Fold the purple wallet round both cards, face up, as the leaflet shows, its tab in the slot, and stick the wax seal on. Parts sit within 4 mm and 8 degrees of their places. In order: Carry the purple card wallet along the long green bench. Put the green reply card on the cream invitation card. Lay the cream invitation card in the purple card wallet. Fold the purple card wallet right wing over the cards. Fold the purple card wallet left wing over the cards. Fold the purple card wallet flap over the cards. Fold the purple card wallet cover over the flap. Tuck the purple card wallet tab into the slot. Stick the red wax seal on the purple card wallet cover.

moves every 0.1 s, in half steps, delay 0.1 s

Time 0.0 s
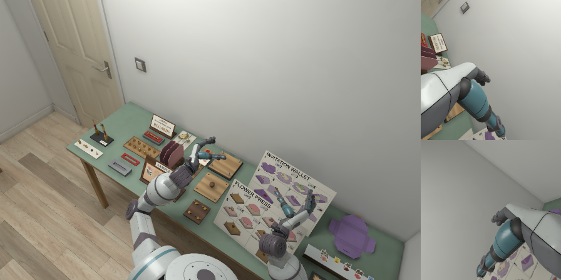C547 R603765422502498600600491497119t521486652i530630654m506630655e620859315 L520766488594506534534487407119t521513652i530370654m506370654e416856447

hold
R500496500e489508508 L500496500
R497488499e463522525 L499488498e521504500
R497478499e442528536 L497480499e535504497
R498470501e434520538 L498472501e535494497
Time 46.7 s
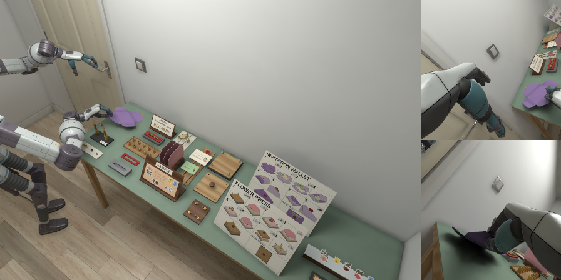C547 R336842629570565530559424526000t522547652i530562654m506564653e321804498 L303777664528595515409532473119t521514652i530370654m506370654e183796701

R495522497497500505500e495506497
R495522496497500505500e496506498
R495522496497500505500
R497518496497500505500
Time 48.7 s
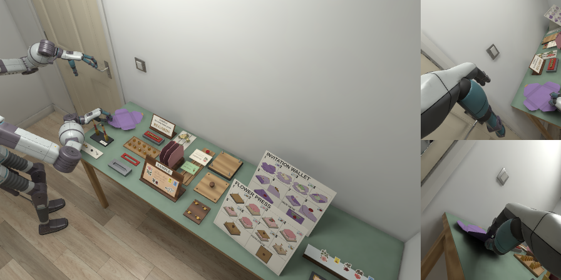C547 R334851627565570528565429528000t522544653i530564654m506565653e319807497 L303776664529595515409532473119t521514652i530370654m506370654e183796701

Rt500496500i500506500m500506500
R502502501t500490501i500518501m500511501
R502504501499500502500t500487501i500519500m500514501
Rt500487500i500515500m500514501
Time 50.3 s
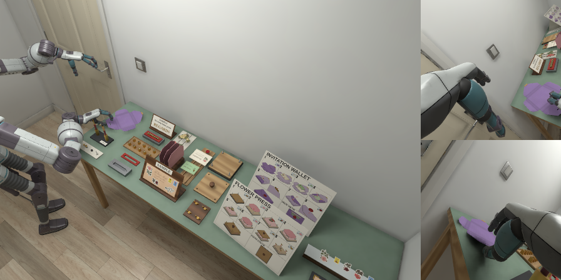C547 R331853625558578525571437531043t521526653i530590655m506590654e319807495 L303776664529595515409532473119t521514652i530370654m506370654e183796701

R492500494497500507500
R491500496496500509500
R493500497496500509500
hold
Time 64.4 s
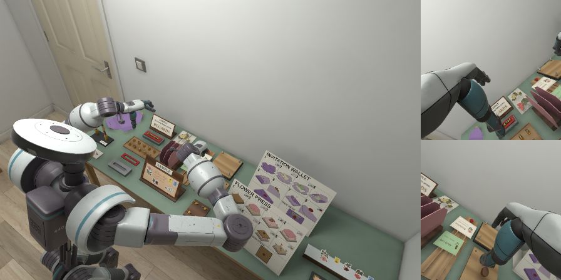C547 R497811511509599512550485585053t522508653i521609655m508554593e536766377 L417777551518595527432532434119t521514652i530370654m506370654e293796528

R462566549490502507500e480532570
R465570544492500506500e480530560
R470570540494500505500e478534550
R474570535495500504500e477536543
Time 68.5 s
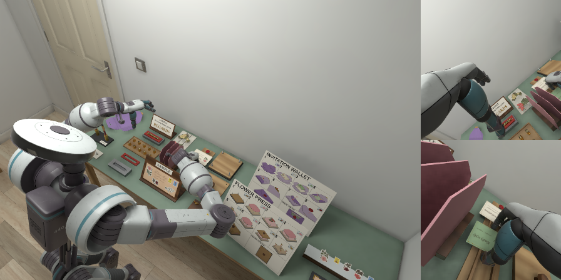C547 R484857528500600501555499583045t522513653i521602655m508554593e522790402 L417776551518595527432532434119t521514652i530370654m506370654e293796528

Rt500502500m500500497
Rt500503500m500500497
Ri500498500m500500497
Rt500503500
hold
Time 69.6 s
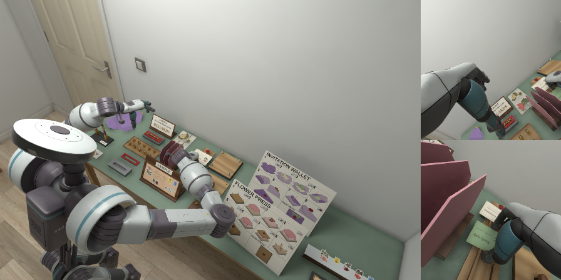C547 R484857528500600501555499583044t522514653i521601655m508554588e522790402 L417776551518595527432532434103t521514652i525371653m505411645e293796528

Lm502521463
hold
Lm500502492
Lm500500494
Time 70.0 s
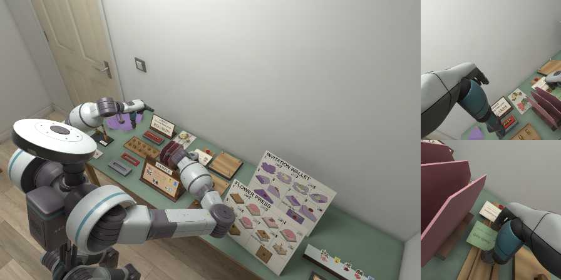C547 R484857528500600501555499583044t522514653i521601655m508554588e522790402 L417776551518595527432532434084t521514652i522374654m508445599e293796528

Le488482504
Le472456513
Le465440517
L500500500e465438517
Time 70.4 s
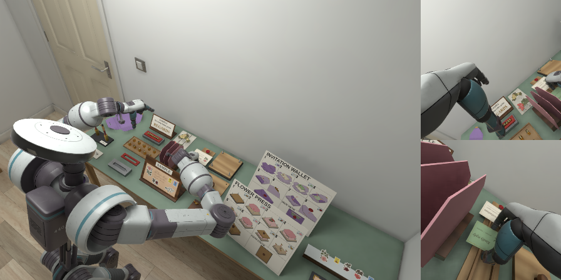C547 R484857528500600501555499583043t522514653i521601655m508554588e522790402 L417777551518595527432532434084t521514652i522375654m508445593e290791530

Le468436514
L502500499e471440512
Le473442511
Le476444508
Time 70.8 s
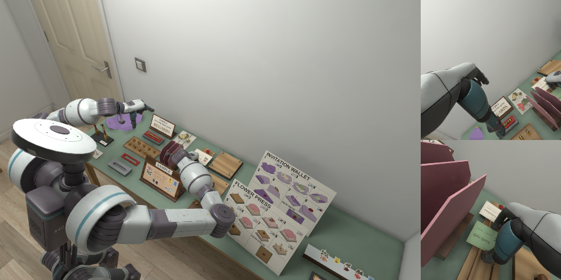C547 R484857528500600501555499583043t522514653i521601655m508554588e522790402 L417776551518595527432532434084t521514652i522375654m508445593e283778533

Le478446507
Le480448507
Le484452505
L502500499e486456505
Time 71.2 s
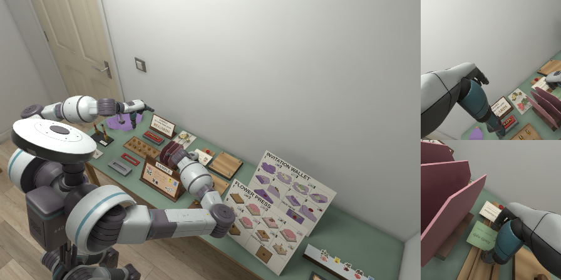C547 R484857528500600501555499583043t521514653i521601655m508554588e522790402 L416777551518595527432532434084t521514652i522375654m508445593e279766535

Le488456504
Le490460503
Le490460503
Le490462503
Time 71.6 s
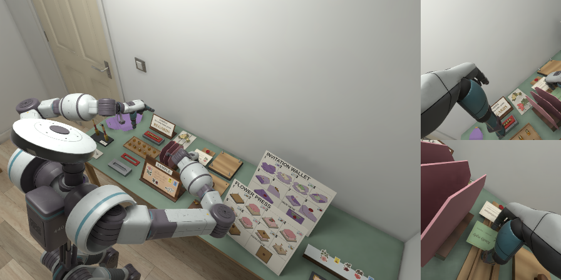C547 R484857528500600501555499583043t521514653i521601655m508554588e522790402 L417776551518595527432532434084t521514652i522375654m508445593e277757536

Le491464502
Le496466501
Le496468501
Le496468501
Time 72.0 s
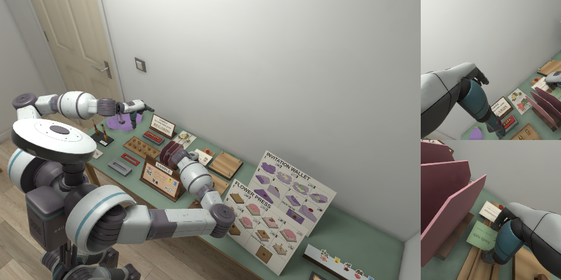C547 R484857528500600501555499583043t521514653i521601655m508554588e522790402 L417776551518595527432532434084t521514652i522375654m508445593e275749536

Le496468501
L500500500500502500500e494470499
Le499474498
hold
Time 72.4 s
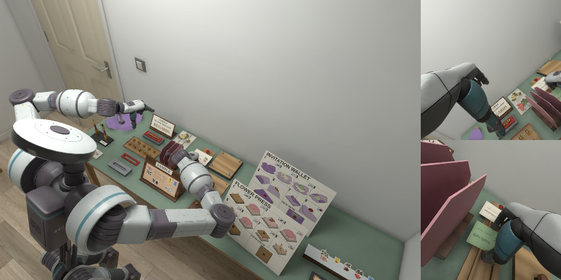C547 R484857528500600501555499583043t521514653i521601655m508554588e522790402 L416776551519595527432532434084t521514652i522375654m508445593e274743536

hold
hold
hold
R500496500 Lt500499500i499502500
R500488500 Lt500496501i499505500
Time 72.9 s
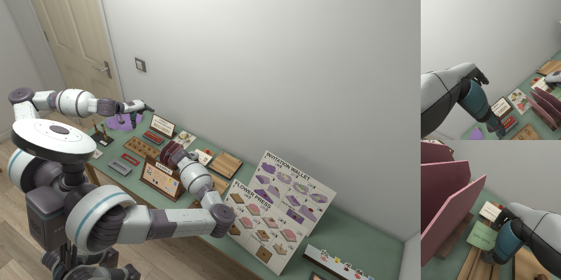C547 R484857528500600501555499583043t521514653i521601655m508554588e522790402 L417776551519595527432532434084t521514652i522375654m508445593e274741536

R502474499 Lt500492501i500504500
R500460497502500499500 Lt500495501i500498499
R502440496503500498500 Lt500488503i500504501m500501498
R504426492505498496500e520468493 L502500499t500498500i500493498m500501500
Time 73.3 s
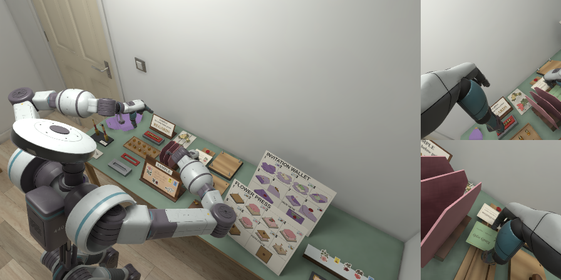C547 R484851528501600502555498583043t521514653i521601655m508554588e523788401 L417776551519595526432532434072t522507653i522384657m508445593e274741536

R507412490505498496500e523458490 L510504500498498501500t500499500i500495498
R509404486506498495500e523458487 L523510500498496501500t500488501i500507501m500500499
R510398487506498495500e522456486 L543514500497496502500t500471502i501524502m501501496
R511402484505498494500e519458485 L558524501495494504500t501463500i502531500
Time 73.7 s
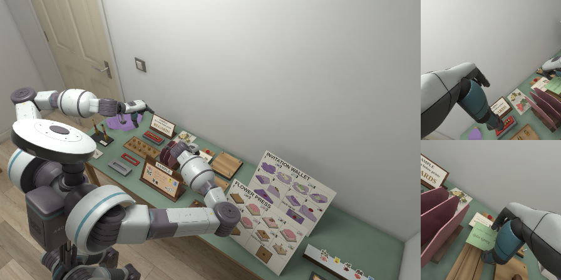C547 R486832526504600506554492584043t521514653i521601655m508554588e528780399 L419777551518595526433531433065t522502654i522387657m508446593e277742538

R512398486505498494500e519454485 L577528502492490503500t500512498i499482496m500499502
R513406480506498495500e520458480 L590536502491490504500t499508498i498494496
R520416470508498494500e521462464 L598536501492490503500t499505498i498490496e622520538
R530426460508498494500e520464447 L600536499492488503500t500495498i500503496m500500501e624518531
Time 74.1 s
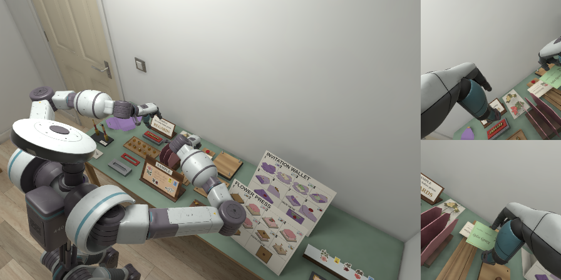C547 R488811522509599511552486584043t521514653i521601655m508554588e532771395 L434784551514597521436525427049t522490655i522396658m509446592e297746547

R539442445508496494500e520468427 L599536498492488503500t500501499i500494498e623518522
R545456433510496493500e518472408 L599538498491488504500t500508500i500490500
R552470426510498493500e515476391 L600538499491490504500t500510500i500489500
R555476423510498493500e507474384 L597538502492490503500t500511500i500489500
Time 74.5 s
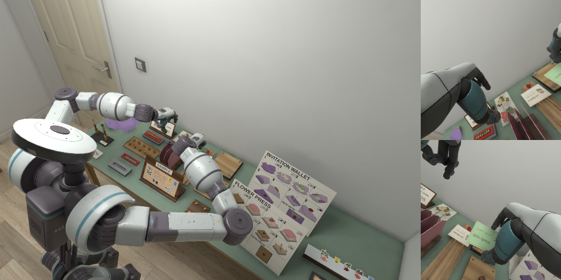C547 R496798511514597519549477584043t521514653i521601655m508554588e536764379 L456792551509598515442518420046t521487653i521397655m509446593e324750552

R548484431508496494500e502476393 L588544501494490502500t500511500i500489500
R538486444506498495500e499478410 L580550499494490502500t500510500i500491500
R527492459505498496500 L568558501494490502500
R517492477 L559564505494492502500
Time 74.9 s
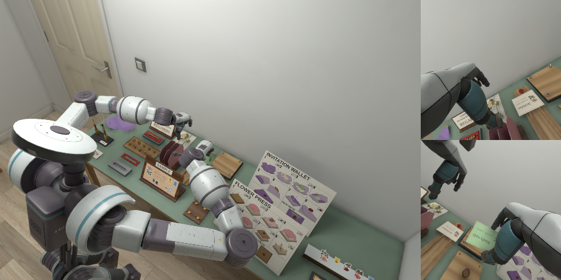C547 R507793496518595525546469583043t521514653i521601655m508554588e537758357 L475802551505599509448511415067t521501654i521382655m509446593e346755552

R507498490502500499500 L548574504494492502500
L542576503496492501500e548536484
R501500502 L540578503496494501500e542534483
L537576502496494501500e541534481
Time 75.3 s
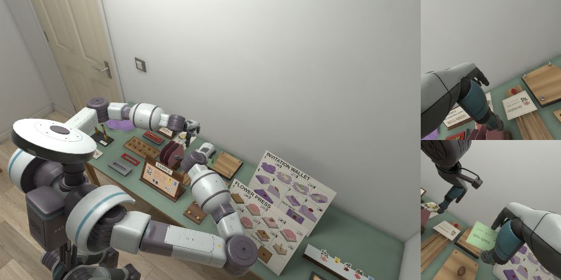C547 R509792493520594527545467583043t521514653i521601655m508554588e536757351 L487818551502600505454505412071t521504654i521380655m509446593e360763548

L533574500497494502500e538536481
L528570501498496501500e531534481
L521566501497498500500e522532483
L514558502499498498500e515526486
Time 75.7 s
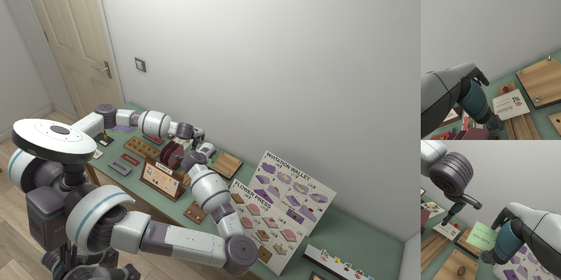C547 R509792493520594527545467583043t521514653i521601655m508554588e537757351 L494834551500600502457501410071t521504654i521380655m509446593e369770544

L506554501
L502546499
L500538500
L500532500500500500500
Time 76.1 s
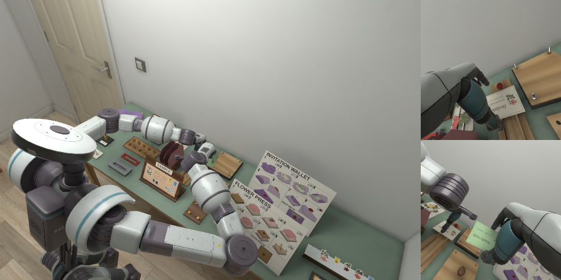C547 R509792493520594527545467583043t521514653i521601655m508554588e536757351 L496846551500600501458501409071t521504654i521380655m509446593e371776541

L500522500
L500514500
hold
hold
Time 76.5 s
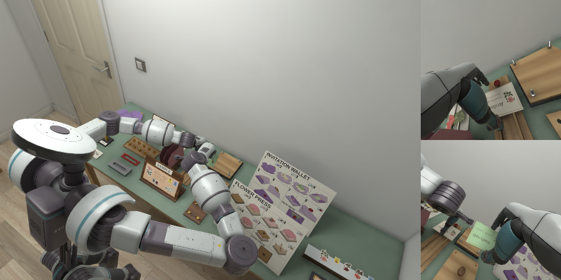C547 R509792493520594527545467583043t521514653i521601655m508554588e536757351 L496851551500600501458501409071t521504654i521380655m509446593e371778540

L500500500
hold
L500502500
L500506500
L500510500
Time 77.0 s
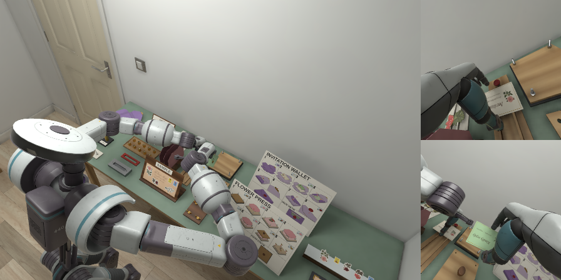C547 R509792493520594527545467583043t521514653i521601655m508554588e536757351 L496851551500600501458501409071t521504654i521380655m509446593e371779540

L500512500
L501510502
L501510502e500498500
L500510500e500498500
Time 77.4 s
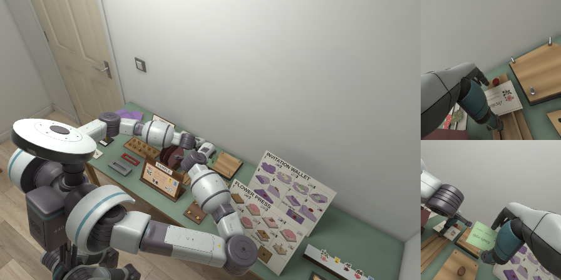C547 R509792493520594527545467583043t521514653i521601655m508554588e536757351 L496854551500600501458501409071t521504654i521380655m509446593e371780539

L500510500e500502500
L500512500
L500512500
L500510500
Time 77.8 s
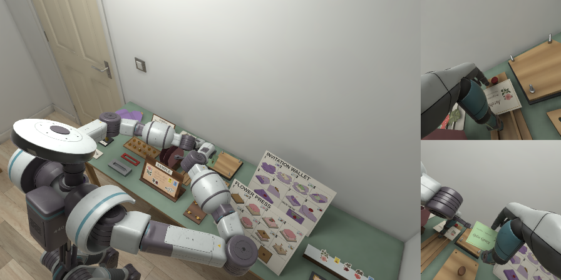C547 R509792493520594527545467583043t521514653i521601655m508554588e537757351 L496856551500600501458501409071t521504654i521380655m509446593e371780539

L500512500
L500510500
L500508500
L500506500
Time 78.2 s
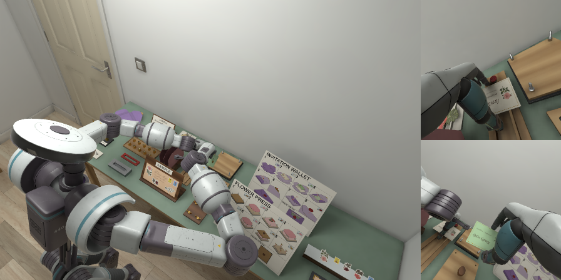C547 R509792493520594527545467583043t521514653i521601655m508554588e537757351 L496859551500600501458501409071t521504654i521380655m509446593e372781539

L500506500
L500506500
L500506500
L500500500
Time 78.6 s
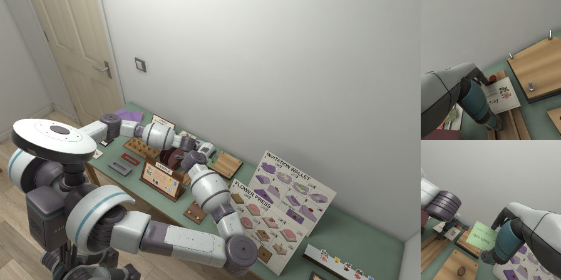C547 R509792493520594527545467583043t521514653i521601655m508554588e537757351 L496860551500600501458501409071t521504653i521380655m509446593e372782538

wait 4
Lt500500499
Lt500499500i500501500
Lt500496500i500505500
Lt500493500i500508500
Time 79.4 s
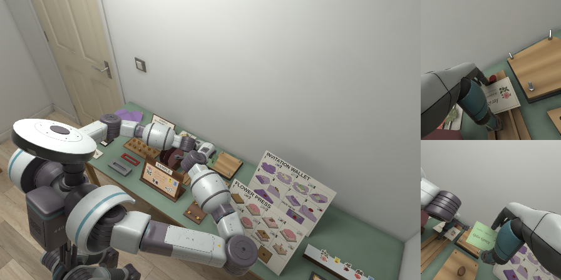C547 R509792493520594527545467583043t521514653i521601655m508554588e537757351 L496859551500600501458501409070t521504653i521381655m509446593e372782538

Lt500489500i500510500
Lt500495500i500499500
Lt500497500i500502500m500500498
Lm500500497
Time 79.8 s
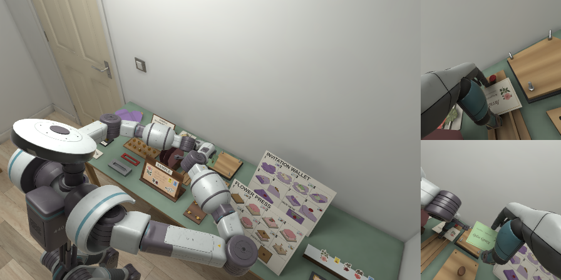C547 R509792493520594527545467583043t521514653i521601655m508554588e537757351 L496859551500600501458501409061t521497653i521387655m509446593e372782538

Lt500498500m500500496
Lt500497500i500502500
Li500502500m500500498
hold
Lt500496500i500503500
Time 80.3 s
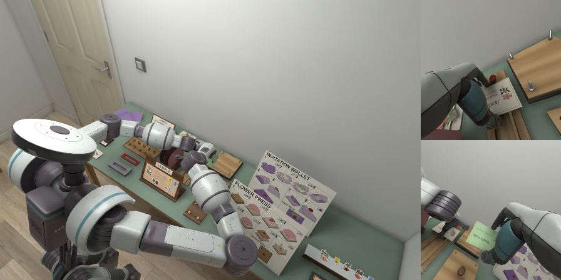C547 R509792493520594527545467583043t521514653i521601655m508554588e537757351 L496859551500600501458501409059t521497653i521389655m509446588e372782538

R502498499 L499496498
R505494496 L499490498
R510490493 L500474500
R514486492 L499460498502502499500
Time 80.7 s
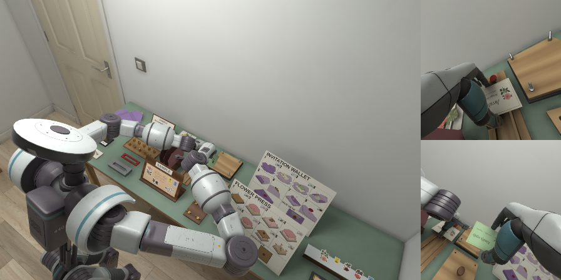C547 R510791493520594527545467583043t521514653i521601655m508554588e536757351 L496858551500600501458501409059t521496653i521389654m509446588e371782539

R516484491 L497440500
R516484488 L497426500502502499500e491464517
R516484488 L497410502502502499500e490452520
R514486489 L497404502502504499500e490452520
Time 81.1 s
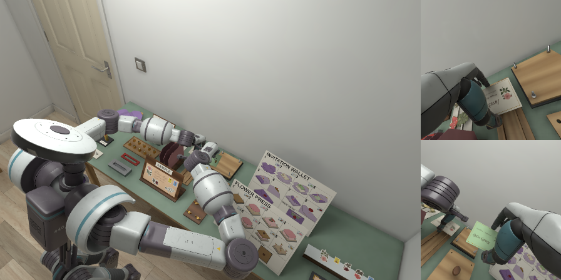C547 R514788490520594527545467583043t521514653i521601655m508554588e536754347 L496844551502600502457503410059t521496653i521389654m509446588e370777541

R511490494 L497398502502504499500e492452519
R508496497 L494400502503504500500e491452517
R503496498 L482404503504506499500e479454519
L468414501506506498500e463460518
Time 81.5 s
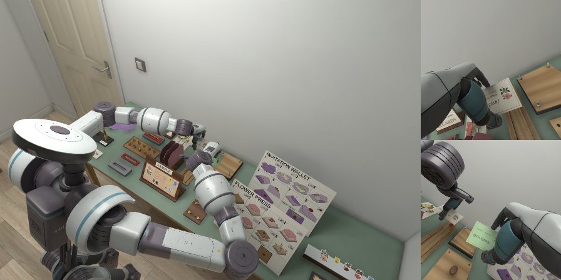C547 R516786489520594527545467583043t521514653i521601655m508554588e536753345 L495822552503600505454505411059t521496653i521389654m509446588e367766546

L448426502508508497500e443466521
L434434502508510497500e426468521
L417448500508512497500e407476520
L410452501510512493500e394478515
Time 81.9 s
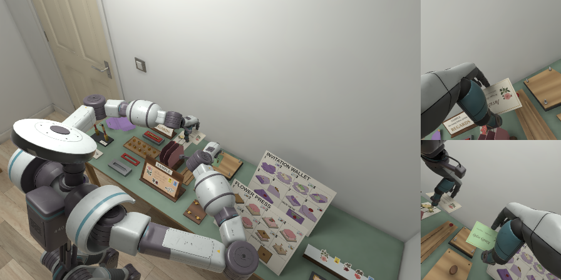C547 R516786489520594527545467583043t521514653i521601655m508554588e536753344 L483806552506599510448512415058t521496653i521389654m509446588e355758550

L404460500511514494500e387480510
L403464501509514496500e384482503
L400472501509512496500e379484496
L397478503509512496500e376484489
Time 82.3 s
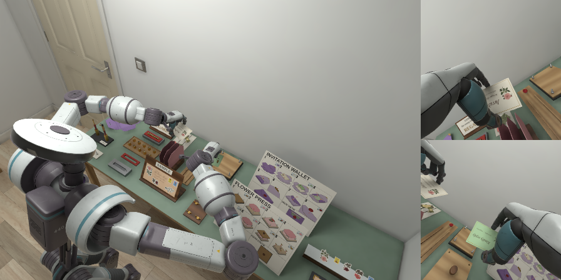C547 R516786489520594527545467583043t521514653i521601655m508554588e536753344 L462797553512598518441521422058t521496653i521389654m509446588e331754552

L397486503509512496500e370488481
L400488503509512496500e369486474
L410492503508512497500e383486468
L424496502506510498500e403488468
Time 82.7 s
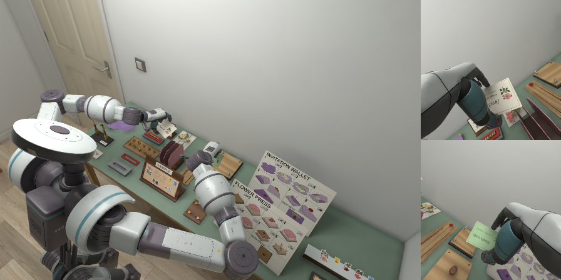C547 R515786489520594527545467583043t521514653i521601655m508554588e536753344 L440793553518595524435530430058t521496653i521389654m509446588e303751548

L447496500505506496500e431490475
L467498500
L486498501500502500500
L497498502
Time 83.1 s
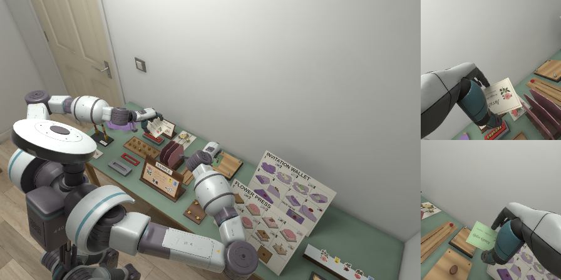C547 R515786489520594527545467583043t521514653i521601655m508554588e536753344 L430792553521594526433533434058t521496653i521389654m509446588e287749543

hold
hold
hold
B500501500
B499503499
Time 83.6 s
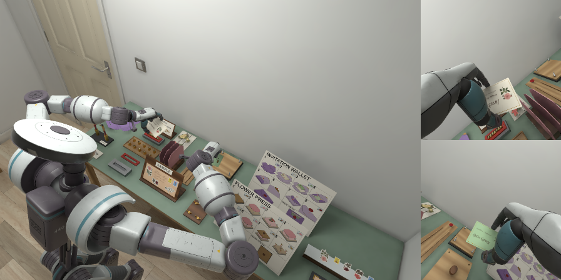C547 R516786489520594527545467583043t521514653i521601655m508554588e536753344 L430792553521594526432533434058t521496653i521389654m509446588e286749542

B499505498
B498507498
B498509498
B497511497
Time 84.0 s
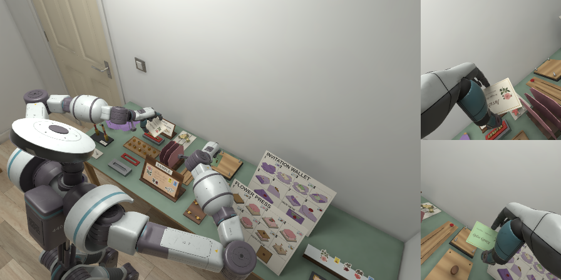C547 R514786489520594527546467583043t521514653i521601655m508554588e534753344 L428792554521594525432533434058t521496653i521389654m509446588e285748543

B497513496
B496515496
B496517496
B495519495
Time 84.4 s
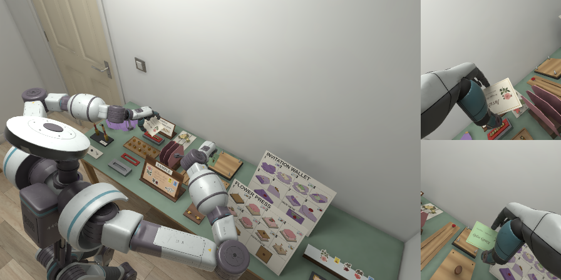C547 R509786490520594527547467582043t521514653i521601655m508554588e528753345 L424792556521594525431533435058t521496653i521389654m509446588e281748547

B495521494
B494523494
B494524494
B494526493
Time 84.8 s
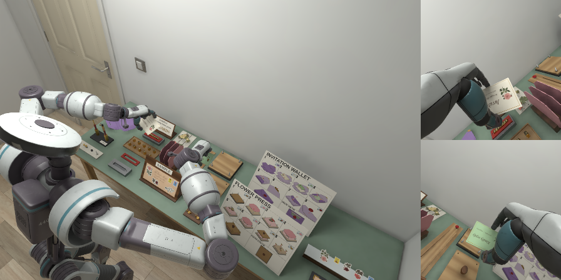C547 R502786492520594526548467581043t521514653i521601655m508554588e519753346 L418792559522594525430533436058t521496653i521389654m509446588e275748552

B493528492
B493529492
B493530492
B492531492
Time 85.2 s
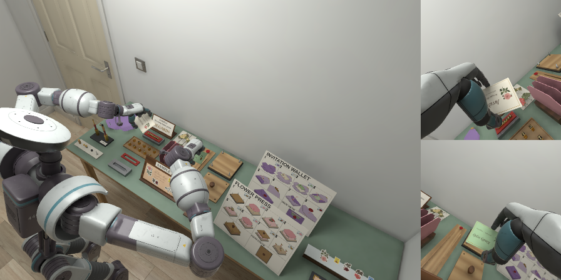C547 R493786494521594526550467580043t521514653i521601655m508554588e506753348 L411792563522594524429533438058t521496653i521389654m509446588e268749559

B492533491
B492534490
B491535490
B491536490
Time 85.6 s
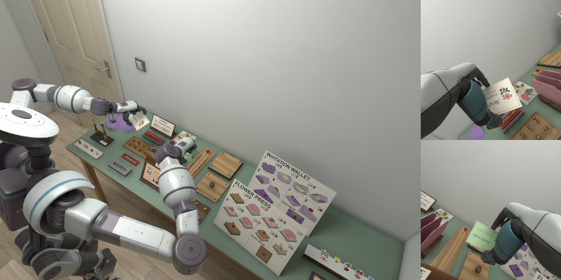C547 R482786496522594525552467579043t521514653i521601655m508554588e492753350 L402792568523594524427533440058t521496653i521389654m509446588e259749568

B491537490
L500500500 B491538490
B490539490
B490540490
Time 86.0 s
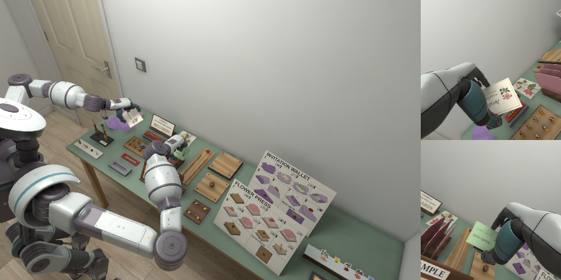C547 R470786500523594525555467577043t521514653i521601655m508554588e475753353 L392792573524594523425533442058t521496653i521389654m509446588e249749578

B491540489
B491540489
B490540489
B490540489
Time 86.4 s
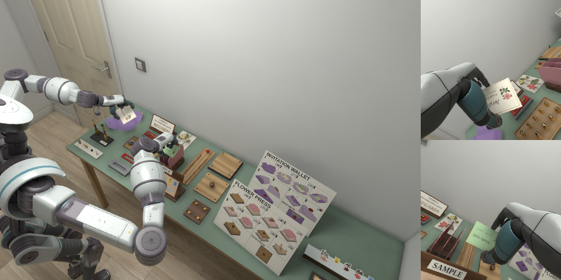C547 R456786504523594524557467575043t521514653i521601655m508554588e457753357 L381792580524594522423533445058t521496653i521389654m509446588e239749589

R500500500 B490540489
B490541489
Lt499497501 B490541489
B490540489
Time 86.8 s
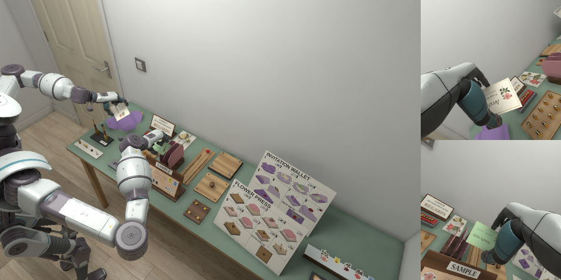C547 R443786508524594523560467573043t521514653i521601655m508554588e440753362 L371792587525594521422533447058t521496653i521389654m509446588e229749601

B491539489
B491539490
B491539490
B490538490
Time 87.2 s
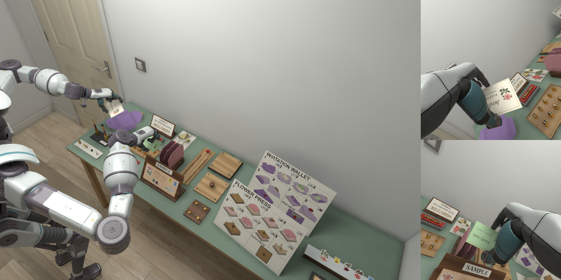C547 R431786513525594522562467571043t521514653i521601655m508554588e422753367 L361792594526594521420533450059t521496653i521389654m509446588e219749613

B491537490
B491536490
B491535490
B492534490
